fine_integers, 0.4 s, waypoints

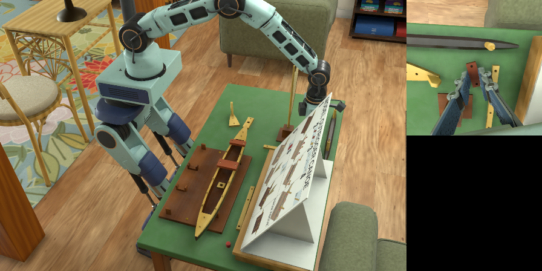R 635 18 25, 0 0 -100, 32 -95 0, 19. Base. Camera 720 -1133 1001, -30 71 -64, 94 35 -6
63496,1784,2469,30970,5070,63,1945,0,0,0

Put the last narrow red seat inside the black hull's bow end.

63309,1709,3628,30969,5071,77,0,-7,14,0
